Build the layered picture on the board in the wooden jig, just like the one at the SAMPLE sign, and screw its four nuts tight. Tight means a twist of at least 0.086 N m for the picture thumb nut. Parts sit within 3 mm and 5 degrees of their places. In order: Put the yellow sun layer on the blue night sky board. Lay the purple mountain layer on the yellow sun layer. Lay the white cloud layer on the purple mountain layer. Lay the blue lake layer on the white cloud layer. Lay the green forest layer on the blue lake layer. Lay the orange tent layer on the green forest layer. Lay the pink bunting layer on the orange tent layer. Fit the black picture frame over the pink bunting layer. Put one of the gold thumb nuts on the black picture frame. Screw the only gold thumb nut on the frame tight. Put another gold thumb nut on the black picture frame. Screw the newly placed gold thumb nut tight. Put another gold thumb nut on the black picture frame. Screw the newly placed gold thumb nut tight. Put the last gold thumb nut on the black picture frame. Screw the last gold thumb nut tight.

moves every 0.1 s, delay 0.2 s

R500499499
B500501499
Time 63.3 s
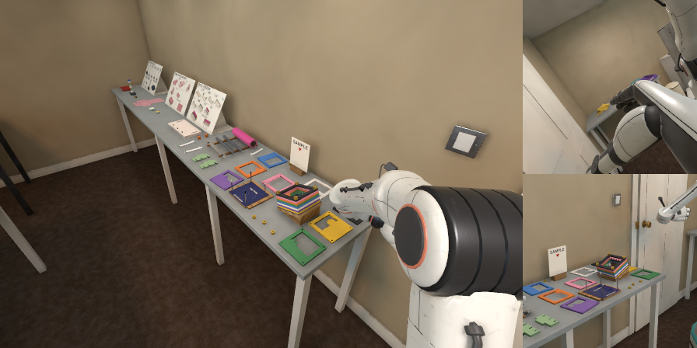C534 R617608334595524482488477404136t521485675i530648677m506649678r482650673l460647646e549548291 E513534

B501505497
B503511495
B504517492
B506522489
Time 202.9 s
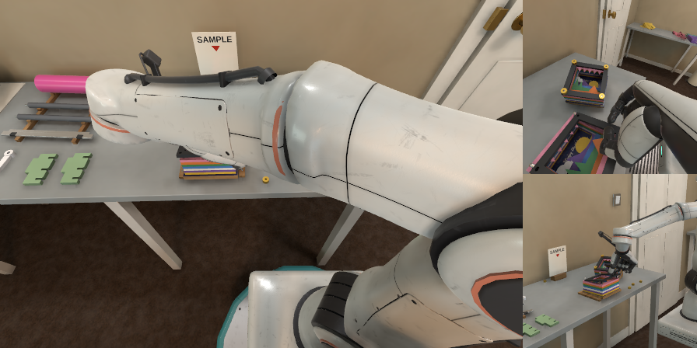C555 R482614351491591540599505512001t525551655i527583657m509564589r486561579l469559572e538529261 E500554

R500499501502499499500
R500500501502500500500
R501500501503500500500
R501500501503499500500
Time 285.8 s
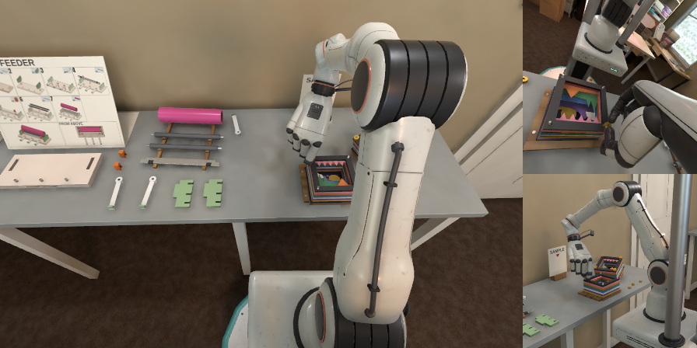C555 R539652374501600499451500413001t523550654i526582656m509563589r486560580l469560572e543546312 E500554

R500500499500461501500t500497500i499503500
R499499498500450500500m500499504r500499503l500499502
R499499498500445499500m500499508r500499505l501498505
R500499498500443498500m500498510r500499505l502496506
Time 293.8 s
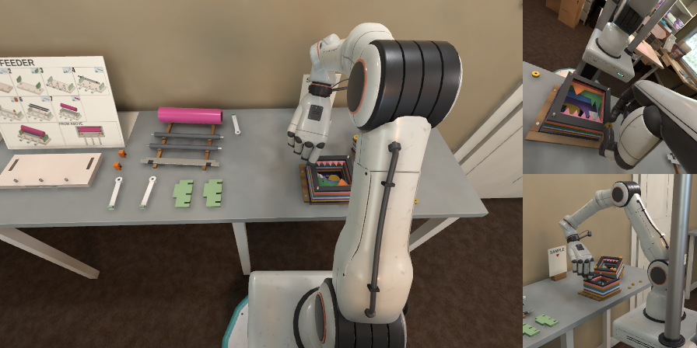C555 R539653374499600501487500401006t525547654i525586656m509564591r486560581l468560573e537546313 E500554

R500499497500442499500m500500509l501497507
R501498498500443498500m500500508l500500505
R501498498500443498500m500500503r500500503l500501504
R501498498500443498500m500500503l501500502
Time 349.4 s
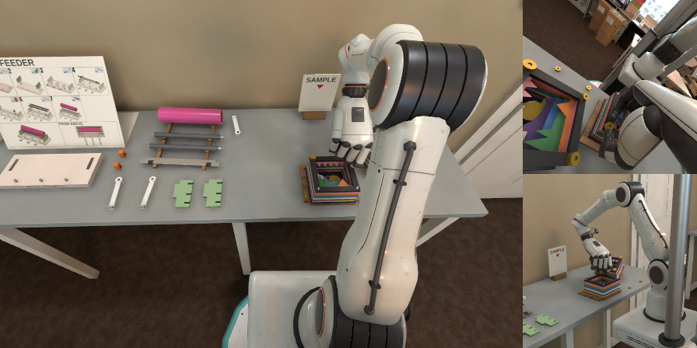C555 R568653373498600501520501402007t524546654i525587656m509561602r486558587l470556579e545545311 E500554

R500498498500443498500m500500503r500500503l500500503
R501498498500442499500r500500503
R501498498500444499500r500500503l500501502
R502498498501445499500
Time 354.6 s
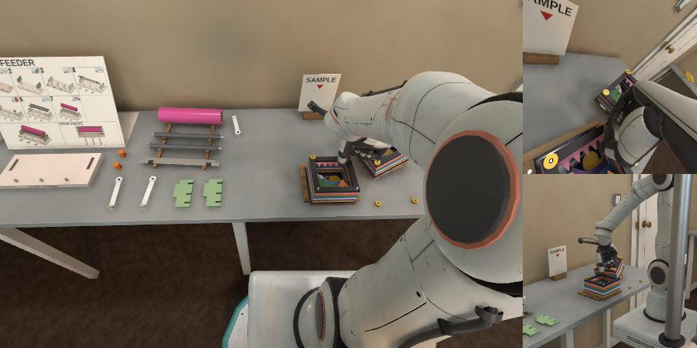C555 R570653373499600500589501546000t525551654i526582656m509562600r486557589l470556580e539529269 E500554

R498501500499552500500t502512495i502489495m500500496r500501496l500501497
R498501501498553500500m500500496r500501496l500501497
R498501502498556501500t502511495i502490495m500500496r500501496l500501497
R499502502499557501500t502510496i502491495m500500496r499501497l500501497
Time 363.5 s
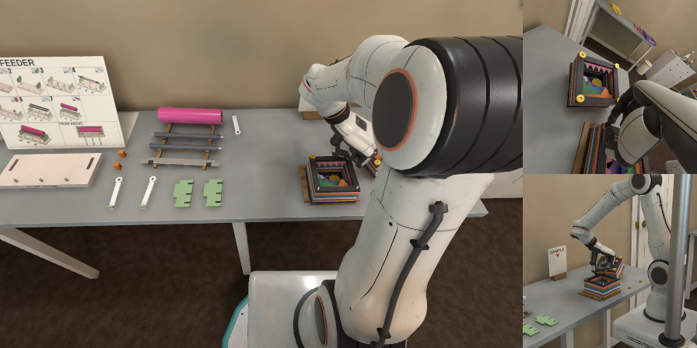C555 R568653373500600501584500445000t524551655i526581656m509562593r486558583l469558575e538537297 E500554

R501502502500556501500t503510495i501491496m500501498r499502498
R502503502500557502500t503509495i501492496m500501498r500502498l500501499
R503503501500557502500t503508496i501493497
R504502501500557502500i501494498r500501499
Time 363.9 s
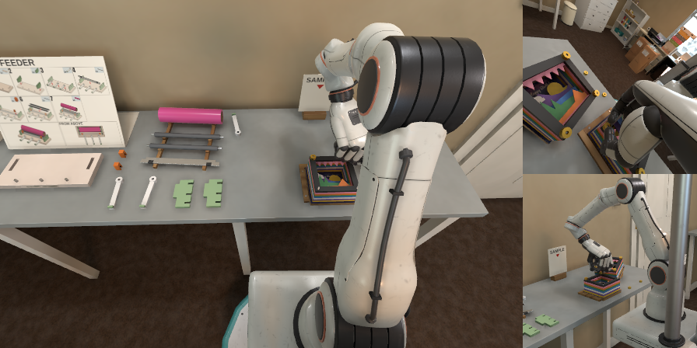C555 R568653374502600501522500402000t523551655i526581656m509564590r486559581l469559573e546546313 E500554

R503502500501552502500t501504499i500497499
R503502499501544502500t500500501i500500501m500500501r500499500
R503502498501530502500t500499500i500501500
R503502498501513501500t501498500i499502500
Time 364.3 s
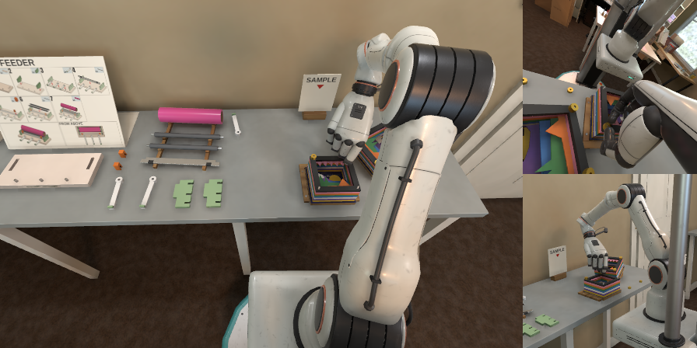C555 R568653374501600499438500422001t522550655i526581656m509564589r486560580l469559573e555549314 E500554

Rt502497500i500503500
Rt501497500i499504500
Rt501497500
R500499499501491501500t500499500r500500501l500499501
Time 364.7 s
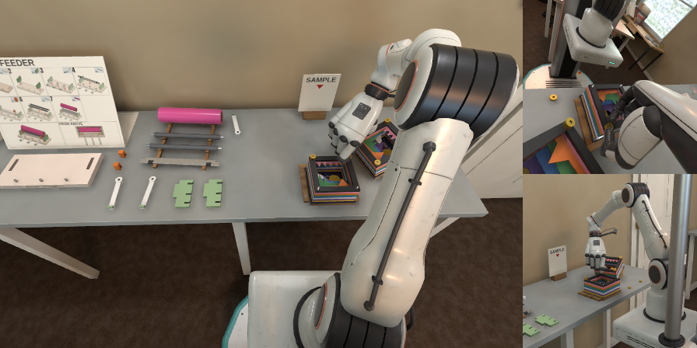C555 R568653374501600499429500429006t523547655i525585656m509564590r486559580l469559573e557548312 E500554

R499498499500475501500i500501500m500498507r500497504l500500504
R498498500500460500500t501501500m500499508r500498508l501497507
R498499500500450499500m499500509l501499504
R499500498500445499500m499500508r500499505l501497505
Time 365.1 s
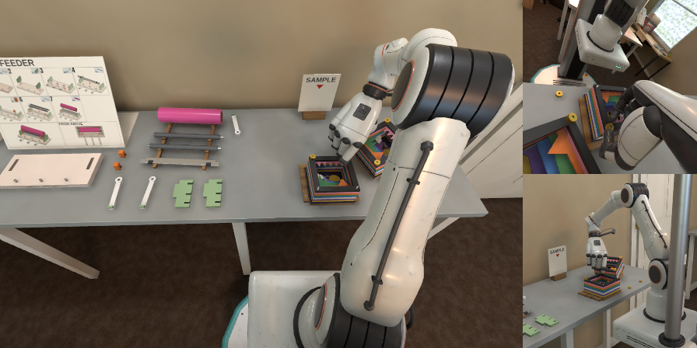C555 R568653374499600501458500409007t523546655i525587656m509562596r486557585l469558577e553549314 E500554

R499499498500442499500m500500503r500500503l501498504
R499498498499442498500m500500503r500500503l501498504
R499498498499443498500m500500503r500500503l501500503
R500499498500443498500r500500503
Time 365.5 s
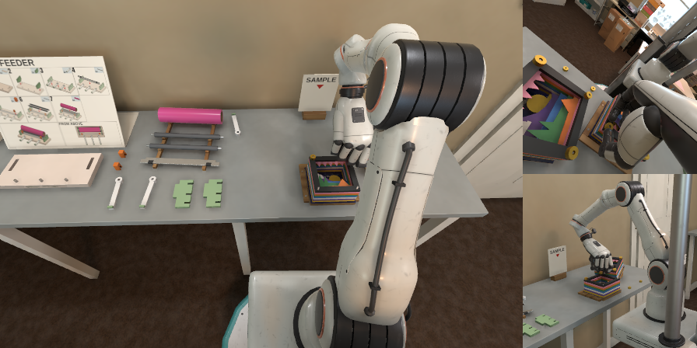C555 R568653373498600501541501409007t524547655i525587656m509562602r486556591l470555583e543543309 E500554

R501498498501443498500r500501502
R501498498500444499500m500500501
R501498498500444499500
R502498498501446499500t500501500
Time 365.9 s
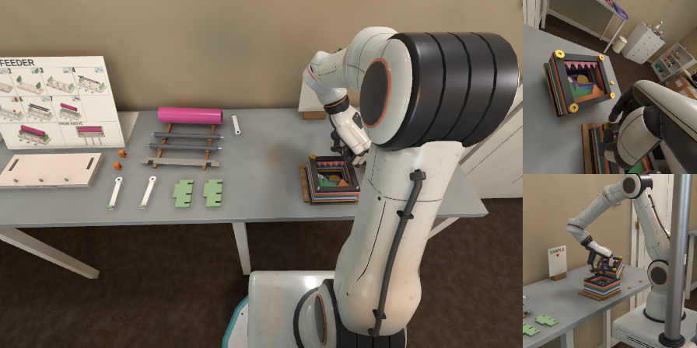C555 R569653373499600499596501473007t524547655i525587656m509562605r486557594l470555584e538534290 E500554

R502498498502450500500t501504498i501496498m500500498r500500498l500501498
R501499499502454500500t500504500i500496500m500500501r499500500l500501500
R501499500502461500500i500496501m500500501l500500501
R501499500502469500500t500502501i500497501r500500501
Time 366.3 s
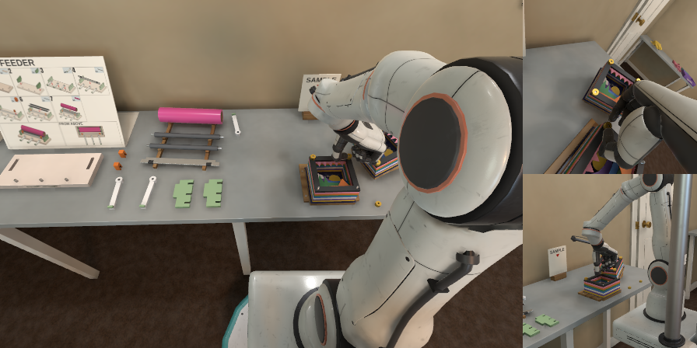C555 R570653373499600499591501541003t525549654i526585655m509562604r486557593l470556583e539529269 E500554

R501498500502483500500t500500499i500499499
R501499500501500500500t500504497i501494496m500500497r500501497l500500497
R499500499500517500500t500505497m500499495r500500496l501500496
R498500499500530500500t500501499i500498499r500500496
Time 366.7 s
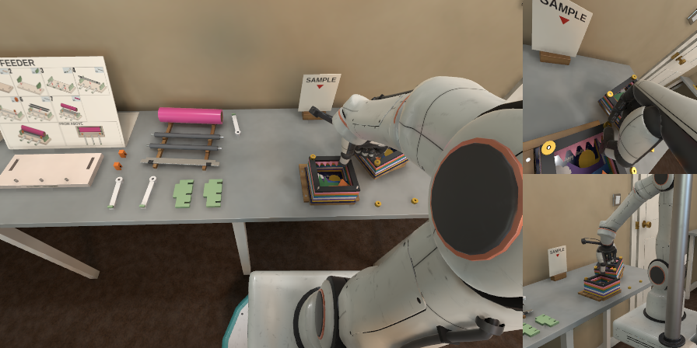C555 R570653373500600500572501569000t525551654i526583656m509562605r486557593l470556584e539529264 E500554

R498500499500540500500t501502500i500498500m500500496r500501496l501501497
R498500500500545500500m500501497l500501498
R498501501499550500500t501504499i500497500l500501498
R498501501499554500500t501505498i500496499m500501498r500501499
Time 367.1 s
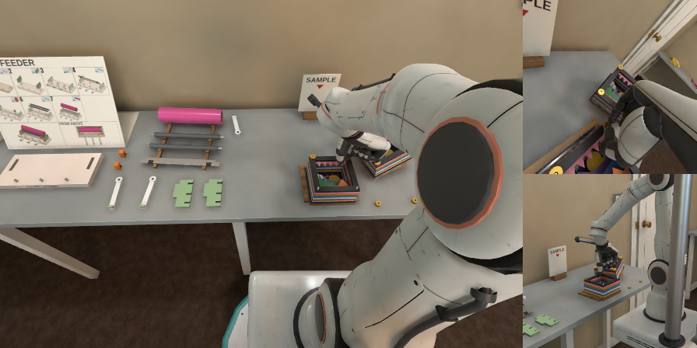C555 R569653373499600501598500520000t524551654i526582655m509561599r486558588l470557579e539530275 E500554

R498502501498555500500t502506498i501496499r500501498l500500499
R498502502498556501500t502507497i501495498m500500498l500500499
R499502502499556501500t502508497i501494498m500500498r499500498l500500498
R501502502499557501500i501493497m500500498r499500498l501501498
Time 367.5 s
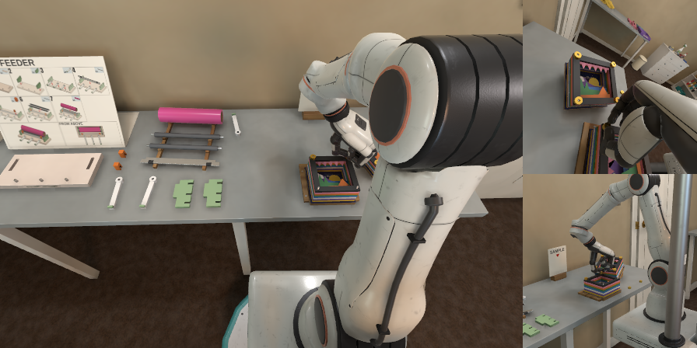C555 R568653373501600501580500440000t524551654i526581656m509562597r486559586l469557578e539537298 E500554

R501502502499558502500t502509496m500501498r500501498l501501498
R502503502500558502500i501493497m500501497r500501497l501501498
R503503501500557501500t502510495i501492496m500501496r500501497l500501498
R504503500500557501500t502508497i501494498m500500498
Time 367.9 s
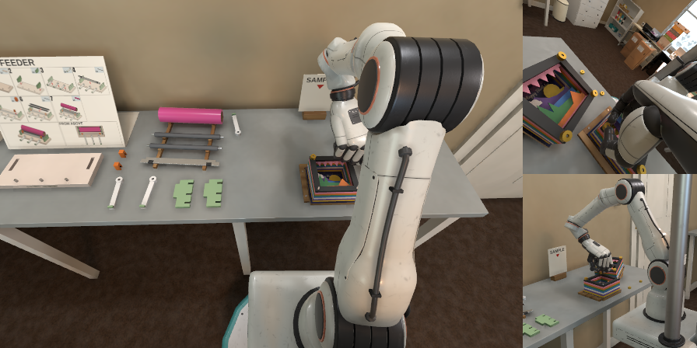C555 R568652374501600500505500400000t524551654i526581656m509563594r486559583l469558576e547547313 E500554

R504503499501550502500t501503499i501498499m500500501r500500501l500500501
R504502498501540502500t501500500i500501500m500500503
R503502498501525502500t501499500m500500502
R502501498502507502500t501498500i500502500
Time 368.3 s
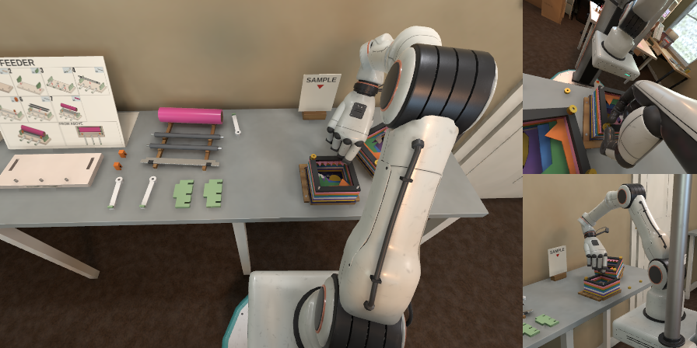C555 R568653374501600499435500424000t523551654i526582656m509563593r486560583l469558575e556549313 E500554

R501500499502486501500t500497500i499502500
R500499499501469500500t500496500i499503500
R499499499500455500500t500498500
R499499499500446500500i500502500m500500503r500499503l500499502
